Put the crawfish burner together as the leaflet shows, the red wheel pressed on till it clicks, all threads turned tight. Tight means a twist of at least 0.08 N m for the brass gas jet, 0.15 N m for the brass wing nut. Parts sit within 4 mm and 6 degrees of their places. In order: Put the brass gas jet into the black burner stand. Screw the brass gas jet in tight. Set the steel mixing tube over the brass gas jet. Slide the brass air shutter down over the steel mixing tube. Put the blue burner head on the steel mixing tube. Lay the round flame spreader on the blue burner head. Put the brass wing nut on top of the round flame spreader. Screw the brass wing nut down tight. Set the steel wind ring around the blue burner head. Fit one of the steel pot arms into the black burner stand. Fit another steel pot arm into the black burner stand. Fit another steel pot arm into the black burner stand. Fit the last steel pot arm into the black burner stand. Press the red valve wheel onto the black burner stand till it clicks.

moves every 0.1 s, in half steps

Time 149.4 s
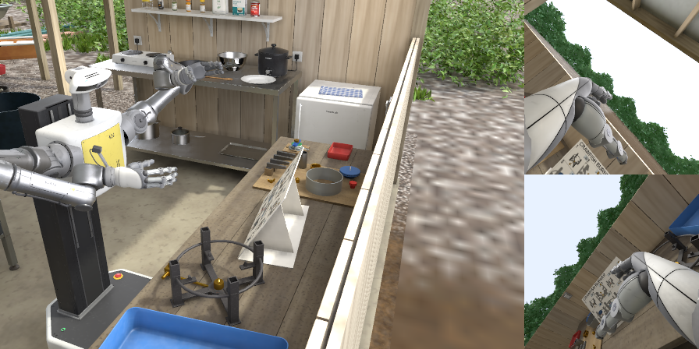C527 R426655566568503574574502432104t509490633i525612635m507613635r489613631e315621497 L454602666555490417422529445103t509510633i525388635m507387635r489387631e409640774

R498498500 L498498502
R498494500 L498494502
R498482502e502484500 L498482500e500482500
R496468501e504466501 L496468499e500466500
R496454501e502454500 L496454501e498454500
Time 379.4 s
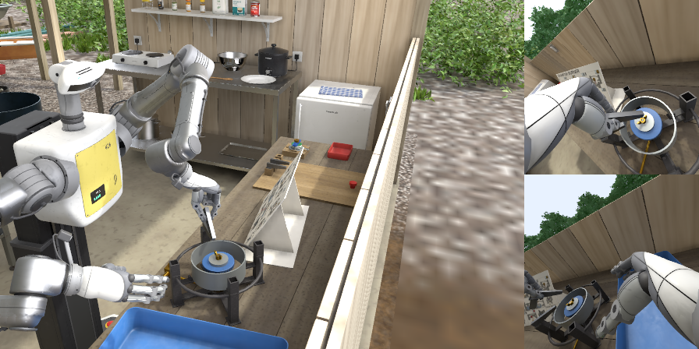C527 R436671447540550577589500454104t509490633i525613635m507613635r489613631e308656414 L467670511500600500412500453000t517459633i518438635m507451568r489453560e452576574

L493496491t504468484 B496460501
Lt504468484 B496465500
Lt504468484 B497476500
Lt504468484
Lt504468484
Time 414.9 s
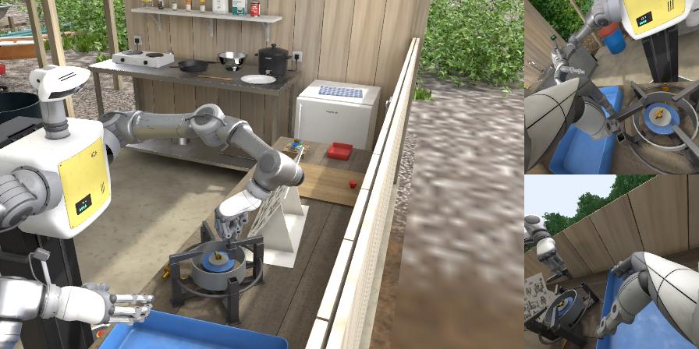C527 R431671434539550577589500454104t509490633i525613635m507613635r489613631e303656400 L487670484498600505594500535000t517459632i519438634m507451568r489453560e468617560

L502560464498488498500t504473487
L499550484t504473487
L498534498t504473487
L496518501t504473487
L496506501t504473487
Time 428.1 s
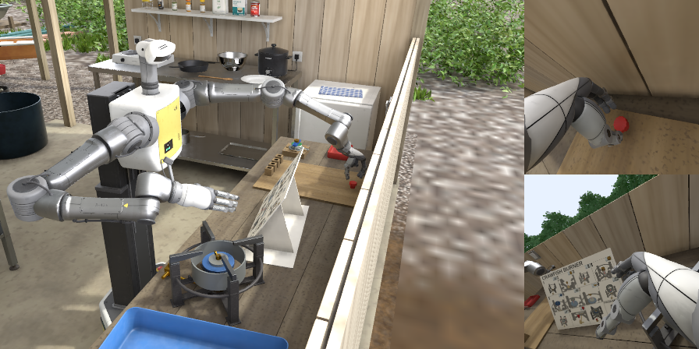C527 R473671547539550577589500454104t509490633i525613635m507613635r489613631e345656513 L612716675500600500408500461045t514480634i526419636m507418635r489457571e519634710

L497514504498500500500t500498500i500502500m500502500
L499528504t500496500
L499530504t501487498i499506499m500506499r500500498
L499522504t500499500i500501500m500501500r499500500
L495516503r500500501
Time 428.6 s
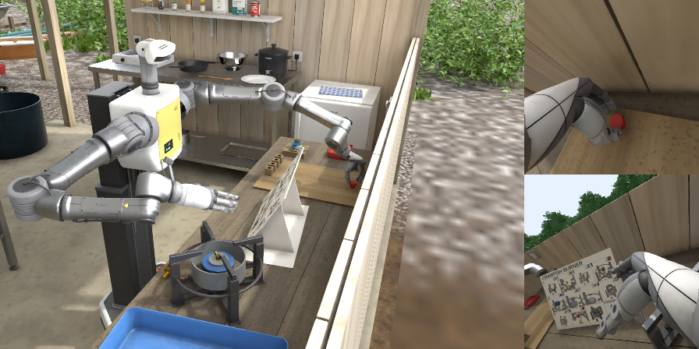C527 R473671547539550577589500454104t509490633i525613635m507613635r489613631e345656513 L613721676500600500408500461033t515472633i525423635m507423635r489457570e520638709

L497508504r500500501
L498502502i500499500
hold
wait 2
L497498504t501496500i500504500m500503500
L497500504t501495500i500505500m500505500
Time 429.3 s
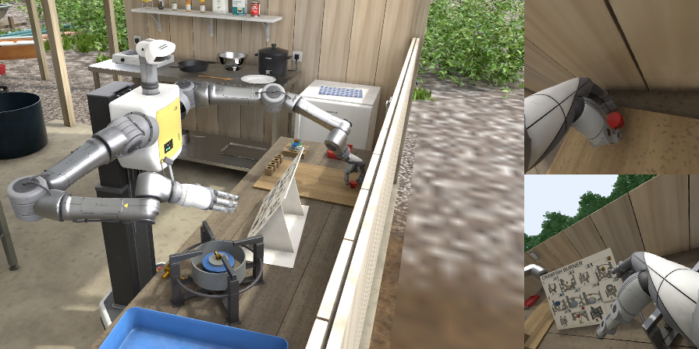C527 R473671547539550577589500454104t509490633i525613635m507613635r489613631e345656513 L613723676500600500408500461039t514477634i525422635m507421635r489457571e520639709

Li500505500
Lt501496500i500505500m500505500
L498498502t501497500i500505500m500505500
Lt500501500i500502500m500505500
Lt501491498i500504499m500504499
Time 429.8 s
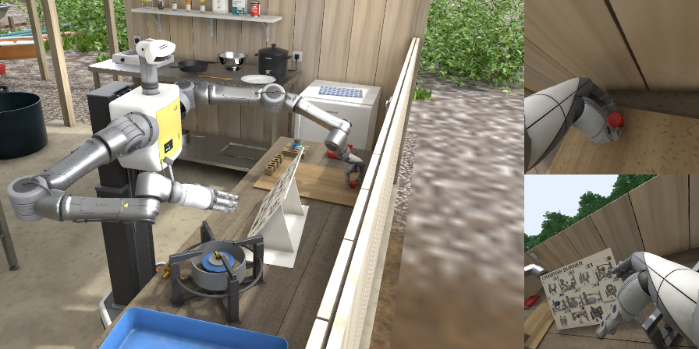C527 R473671547539550577589500454104t509490633i525613635m507613635r489613631e345656513 L613723676500600500408500461029t515474634i526428636m507428636r489457571e520639709

L498494502t503471491i498513496m499511495r500500497
L498470502t506454479i497522492m499519490
L495440503t507451475i496525490m499523488r500500497
L487416504500498500500t507452475i496527489m499524488r500500497
L475408506500494500500t506452475r500500497
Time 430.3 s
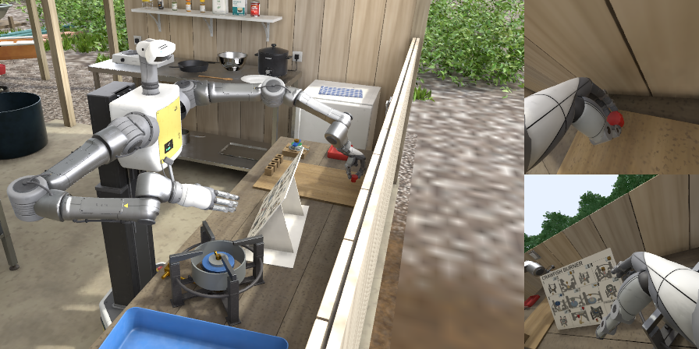C527 R473671547539550577589500454104t509490633i525613635m507613635r489613631e345657513 L612713676501600500408500461024t515470634i525429635m507429635r489457568e519631712

L445428511500488502500t506452475r500500497e487416528
L416456516500482502500t506452475r500499497e482414533
L398478517500476502500t506452475r500499497e480428533
L393490518500474502500t506452475r500499497e481442527
L393494518502476502500t506452475r500499497
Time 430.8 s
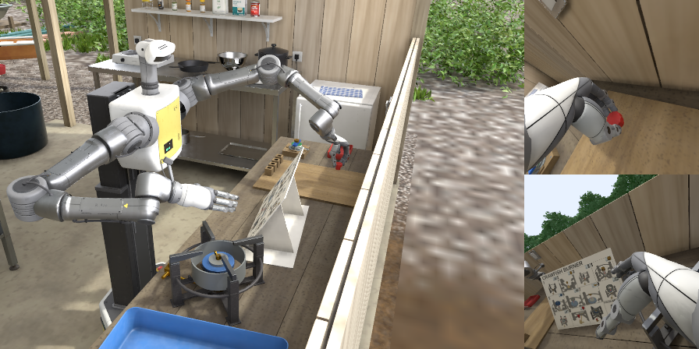C527 R473671547539550577589500454104t509490633i525613635m507613635r489613631e345657513 L591701679501600499416501446024t515470634i524429635m506429635r489456563e515609721

L393496520502476502500t506452475
L393496520501474504500t506452475r500499498
L393494518499474504500t506452475r500498499
L393494518502474502500t506452475
L393496520502476502500t505452475
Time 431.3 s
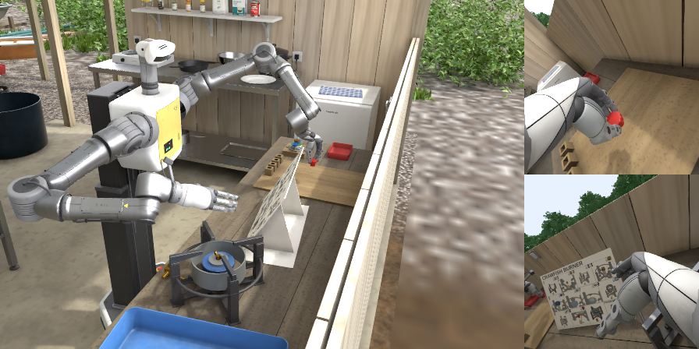C527 R473671547539550577589500454104t509490633i525613635m507613635r489613631e345657513 L564700684502600499430501429024t515470634i524429635m506429635r489453560e510598727

L393496520501476504500t505452475e487474506
L393496518501474504500t505452475e488476502
L393496518502474502500t505452475e489480502
L393496518502474502500t505452475e491484505
L395496519499476504500t505452475e491484503
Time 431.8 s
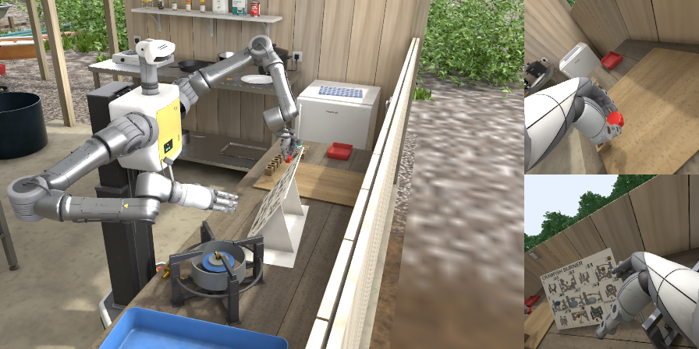C527 R473671547539550577589500454104t509490633i525613635m507613635r489613631e345656513 L536699689502600500448501415024t515470634i524429635m506429635r489453560e506592729

L402496518500476502500t505452475e496490501
L418496517502480502500t505452475e498496500
L439498512502486502500t505452475e498498498
L462500508502490502500t504452475
L479498505t504452475
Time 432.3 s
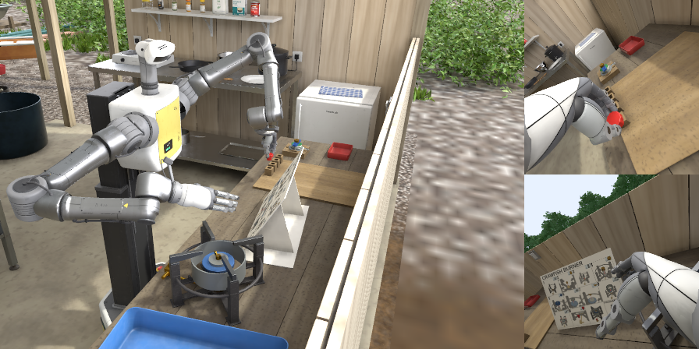C527 R473671547539550577589500454104t509490633i525613635m507613635r489613631e345656513 L518698693501600500461501408024t515470634i524429635m506429635r489453560e505590729

L489498502500498502500t504452475
Lt504452475
Lt504452475
Lt504452475
Lt504452475
Lt504452475
L500500502t504453475
L500502502t504453475
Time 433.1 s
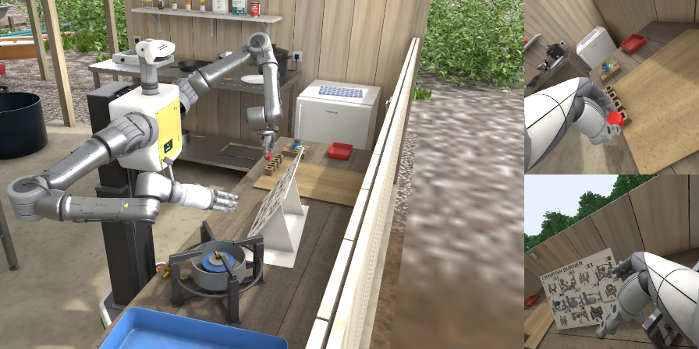C527 R473671547539550577589500454104t509490633i525613635m507613635r489613631e345656513 L517698692500600500462500407024t515470634i524429635m506429635r489453560e505590730

Lt503453475
Lt503453475
Lt503453475
Lt503453475
Lt503453475 B500499500
Lt503453475 B499493500
Lt503453475 B498485500
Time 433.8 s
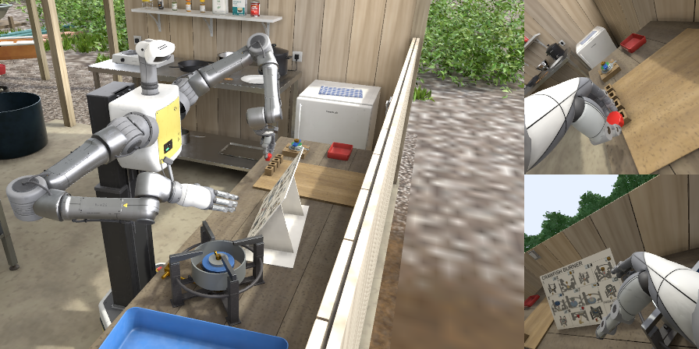C527 R473671546539550577589500454104t509490633i525613635m507613635r489613631e344656512 L517699691500600500462500407024t515470634i524429635m506429635r489453560e504590728

Lt503453475 B497477500
Lt502453475 B496469500
Lt502453475 B495462500
Lt502453475 B495455500
Lt502453475 B494449500
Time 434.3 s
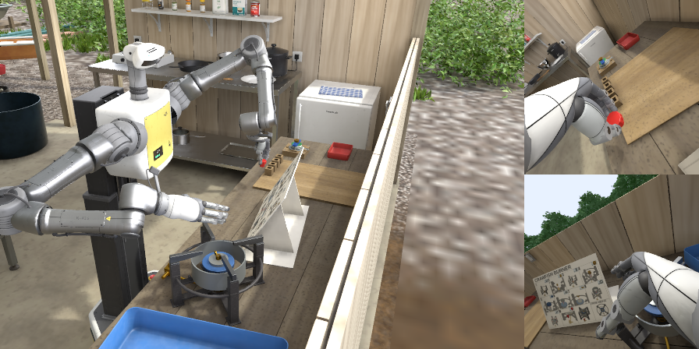C527 R466671527540550577589500454104t509490633i525613635m507613635r489613631e338656496 L510698673500600500462500407024t515470634i524429635m506429635r489453560e498590712

Lt502453475 B493444500
Lt502453475 B493441500
Lt502453475 B492437500
Lt502453475 B492434500
Lt502453476 B492433500
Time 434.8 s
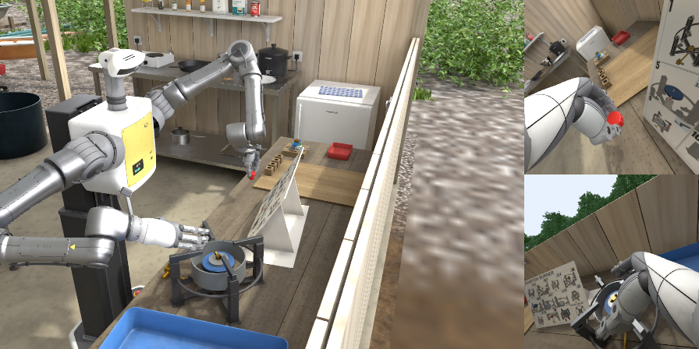C527 R454671496539550577589500454104t509490633i525613635m507613635r489613631e327656465 L498698641500600500462500407024t515470634i524429635m506429635r489453560e487590682

Lt501453476 B492433500
Lt501453475 B491433500
Lt501453475 B492434500
Lt501453475 B492436500
Lt501453475 B493440500
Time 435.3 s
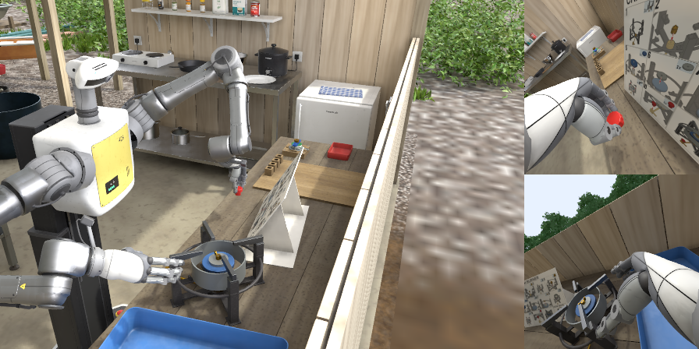C527 R442671463539550577589500454104t509490633i525613635m507613635r489613631e315656432 L485698608500600500462501407024t515470634i524429635m506429635r489453560e474590648

Lt501453476 B493444500
Lt501453476 B494449500
Lt501453476 B494455501
Lt501453476 B495462501
Lt500453476 B496469500
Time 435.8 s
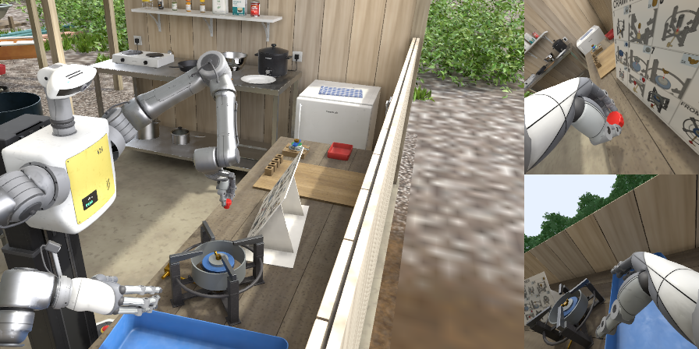C527 R433671440539550577589500455104t509490633i525613635m507613635r489613631e306656407 L477698585500600500462501407024t515470634i524429635m506429635r489453560e465590624

Lt500453476 B497476499
Lt500453476 B498484500
Lt500453476 B499492500
Lt500453476
Lt500453476
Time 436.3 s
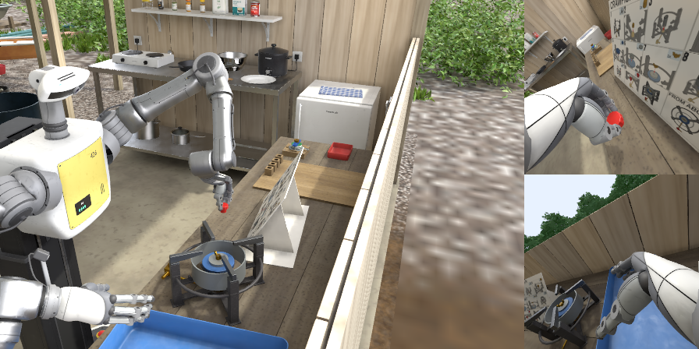C527 R431671434539550577589500454104t509490633i525613635m507613635r489613631e303656400 L475698580500600500462501407024t515470634i524429635m506429635r489453560e463590617

Lt500453476
Lt500453476
Lt500453476
Lt499453476
Lt499453476
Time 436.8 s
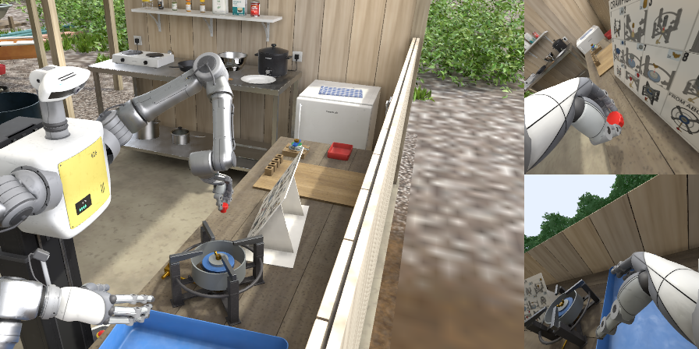C527 R431671434539550577589500454104t509490633i525613635m507613635r489613631e303657400 L475698580500600500462501407024t515470634i524429635m506429635r489453560e463590617

Lt499453476
Lt499453476
Lt499453476
L493498495t499453476
L480496476500496500500t499453476
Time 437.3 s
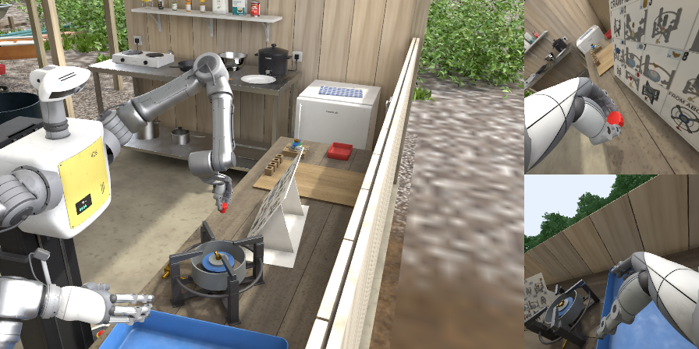C527 R431671434539550577589500454104t509490633i525613635m507613635r489613631e303656400 L474698579500600500463500407024t515470634i524429635m506429635r489453560e463590616

L465492454500490500500t499453476
L451490431500486500500t499453476
L443488415500486500500t498453476
L438486410500484502500t498453476e506500406
L436486412498484502500t498453476e500500405
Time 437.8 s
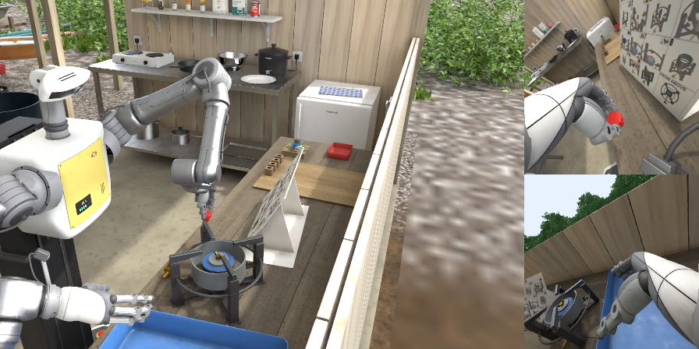C527 R431671434539550577589500454104t509490633i525613635m507613635r489613631e303656400 L460695558500600501475501403024t515470634i524429635m506429635r489453560e465590597

L438488412498484502500t498453476e497504408
L438490412498484502500t498453476e493508410
L438492412498484502500t498453476
L441500415498484500500t498453476
L444514422498486500500t498453476
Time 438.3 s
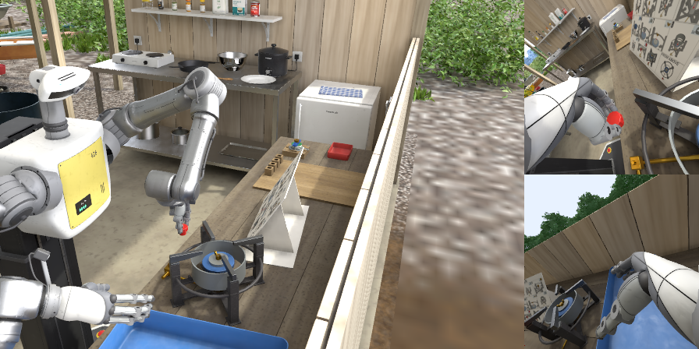C527 R431671434539550577589500454104t509490633i525613635m507613635r489613631e303656400 L444694535501600501489501401024t515470634i524429635m506429635r489453560e462592572

L449530430498488502500t498453476
L461548445498490502500t497453476
L472560461498492502500t497453476
L483558479t497453476e499544457
L491546492t497453476
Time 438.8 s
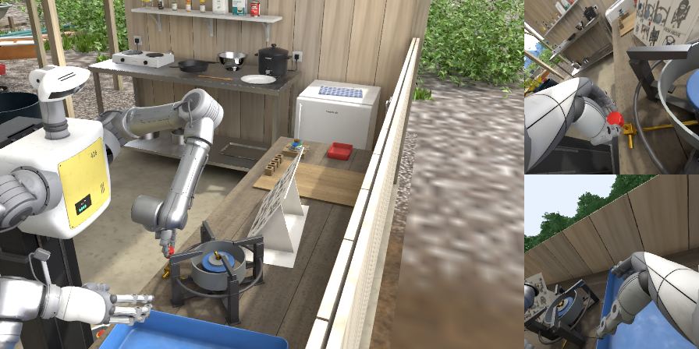C527 R432671434539550577589500454104t509490633i525613635m507613635r489613631e303656400 L436708524500600501496501400024t515470634i524429635m506429635r489453560e461603555

L496528499t497453476
L500514502t497453476
L500506502t497453476
Lt497453476m499524489
Lt497453476
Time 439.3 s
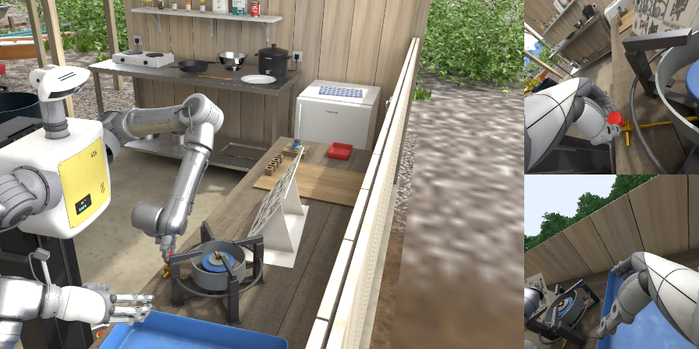C527 R431671434539550577589500454104t509490633i525613635m507613635r489613631e303656400 L436711523500600500496500400024t515470634i524429635m505429635r489453560e461606553

Lt496453476
Lt496453476
L498502502t496453476
L498508502t496453476
L500512502t496453476
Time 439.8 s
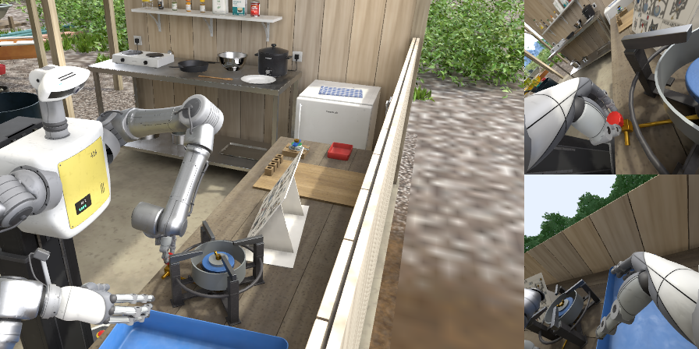C527 R431671434539550577589500454104t509490633i525613635m507613635r489613631e303656400 L436712523500600500496500400024t515470634i524429635m505430635r489453560e461607553

L500514502t496453476
L498516502t496453476
L498514502t496453476
L498508502t496453476
Lt496453476
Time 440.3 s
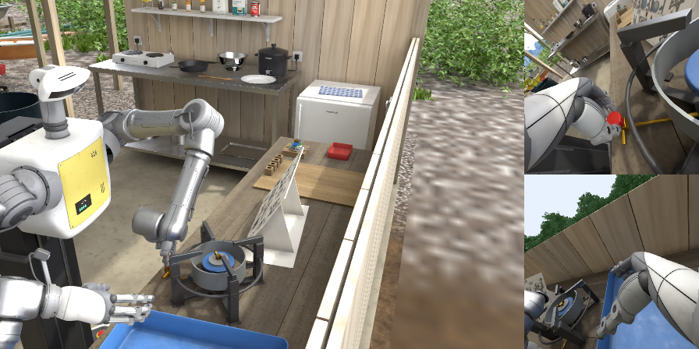C527 R431671434539550577589500454104t509490633i525613635m507613635r489613631e303656400 L436716523500600500496500400024t515470634i524428635m505430635r489453560e462610552

Lt496453476
Lt496453476
L498500502t497453475m501524488
L498504502500498500500t497452475
L498510502t497452475
L500514502t497452475i498526490
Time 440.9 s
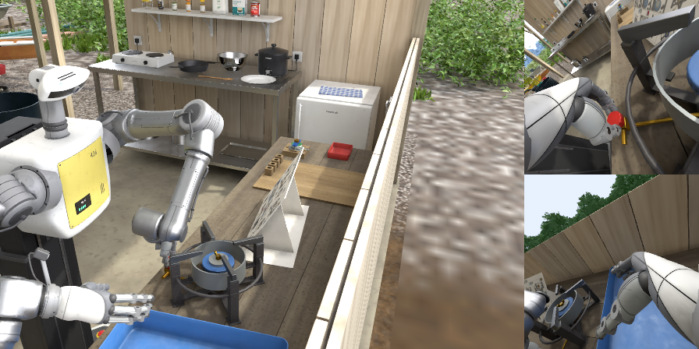C527 R431671434539550577589500454104t509490633i525613635m507613635r489613631e303656400 L435716523500600500497500400025t515470634i525429635m511429635r489453560e462610552

L502518502t497452475
L502522502t507450474i496526490
L502524500t507450474
Lt507450474
L504524501t507451474
Lt507451474
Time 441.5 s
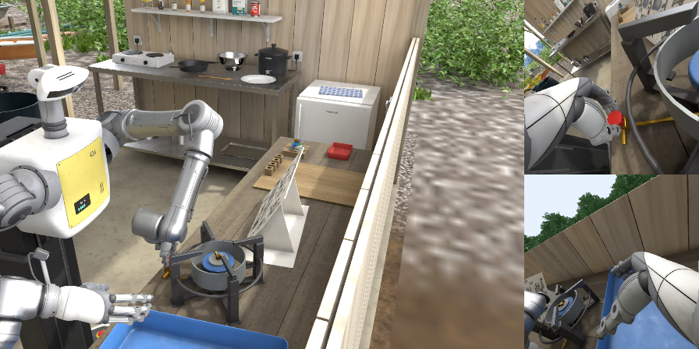C527 R431671434539550577589500454104t509490633i525613635m507613635r489613631e303656400 L435717523500600500497500400024t515470633i529430635m512429634r489453560e462611552

Lt507451474
Lt507451474
Lt507451474
L502526500t507451474
L502528500t507451474
L504530501t507451474
Lt507451474
Lt507451474
Lt507451474
Lt507451474
L504526501t507451474
L504516501t507451474
L504508501t507451474
L502502500t507451474
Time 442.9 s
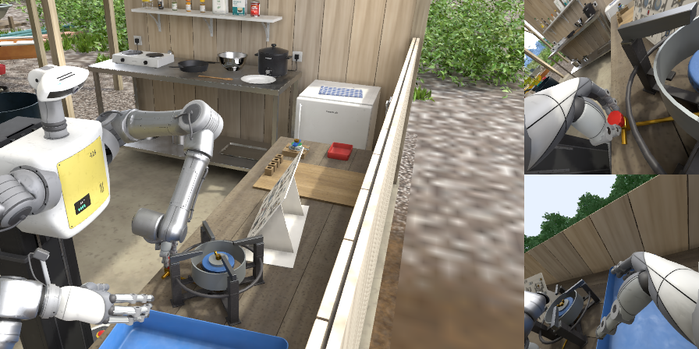C527 R431671434539550577589500454104t509490633i525613635m507613635r489613631e303656400 L435716523500600500497500400024t515470633i529430635m512428635r489453560e462611552

L502498500t507451474
L502496500t507451474
Lt507451474
Lt507451474
Lt507451474
Lt507451474
Lt507451474
L502496502t504466486i495517494m495518492
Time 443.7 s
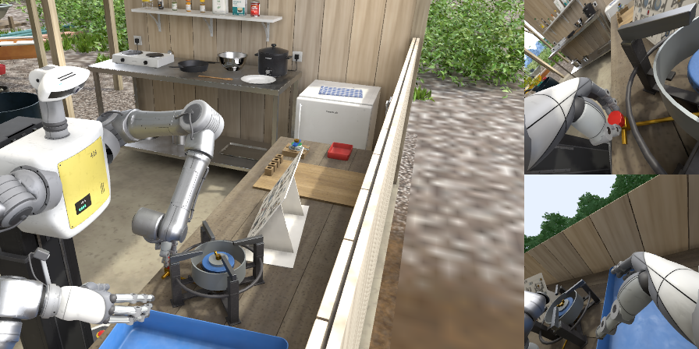C527 R431671434539550577589500454104t509490633i525613635m507613635r489613631e303656400 L435716523500600500497500400024t515470633i529430635m512428635r489453560e462611552

L502494502t501491498i499504499m498504499
Lt500501500i500499500m501500500
L502492500m502499500
L502484500i500499500
L502468502t500500499m500500499
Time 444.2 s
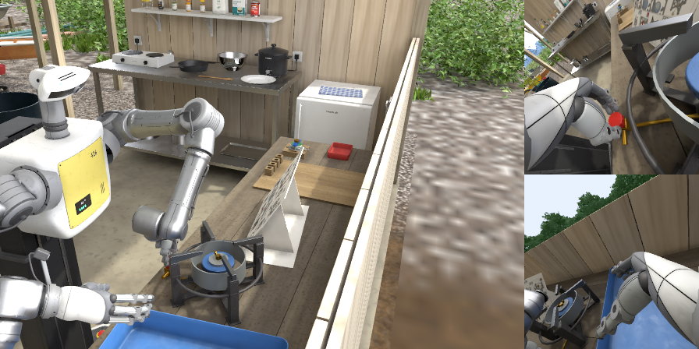C527 R431671434539550577589500454104t509490633i525613635m507613635r489613631e303656400 L436715523500600500497500400029t515472634i529428635m512425636r489453560e462610552

L499450504t500503500i500497500m500498499
L497430504t499507500i499493500m498494500r500502504
L501418508499500496500t499509501i498491500m497491500r500503507e484436524
L505414519500500490500t498510500i497490500m497490500r500503507
L511418530501500482500t498510500i498490500m497489500r500501506
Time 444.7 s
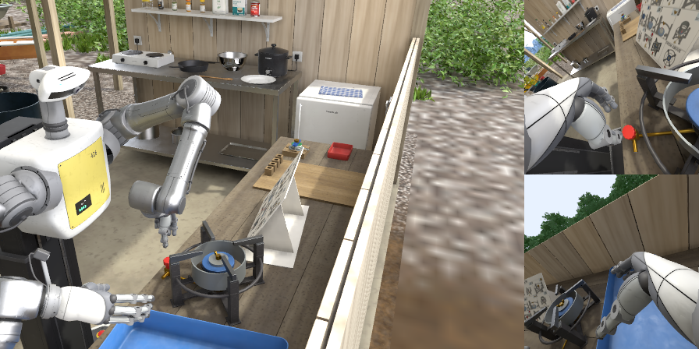C527 R431671434539550577589500454104t509490633i525613635m507613635r489613631e303656400 L437694526505600499497500400049t513482634i527417636m509416635r489456567e459595559

L515428543500500474500t498510500i499489500m498489500r500501504
L520440550499500469500t499509500i499491500m498491500r500500503
L520450550501500470500m499496500r500500502
L517460545500500474500
L512472535501500480500
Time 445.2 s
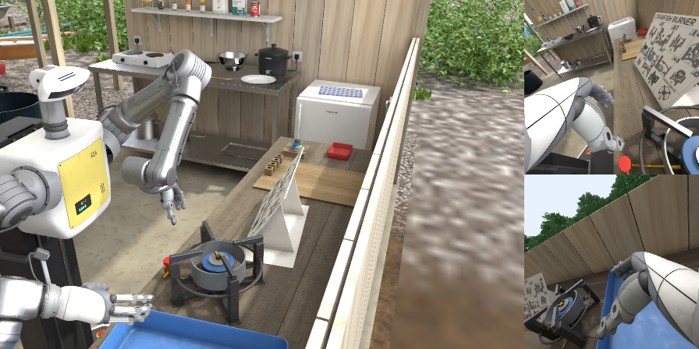C527 R431671434539550577589500454104t509490633i525613635m507613635r489613631e303656400 L443680537530595498496499400069t512492634i526407636m507406635r489456571e452578567

L508482524500500486500
L504490513
hold
hold
hold
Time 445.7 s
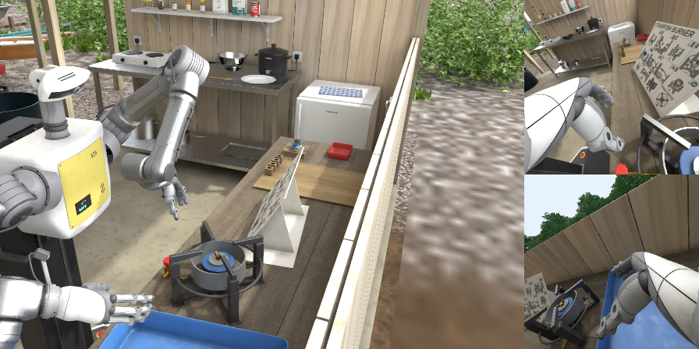C527 R431671434539550577589500454104t509490633i525613635m507613635r489613631e303656400 L444678539534594498496500400069t512492634i526407636m507406635r489456571e450575569

hold
hold
hold
hold
hold
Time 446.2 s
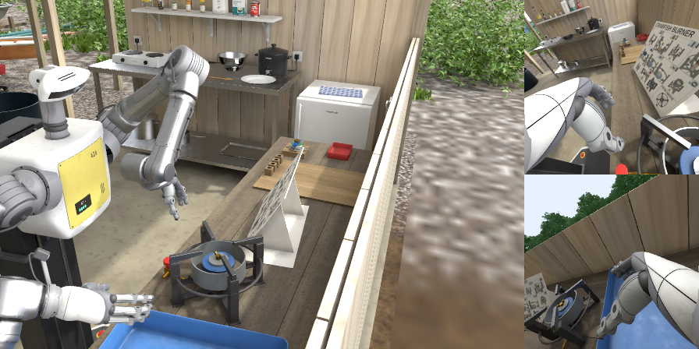C527 R431671434539550577589500454104t509490633i525613635m507613635r489613631e303656400 L444678539534594498496500400069t512492634i526407636m507406635r489456571e450575569

done
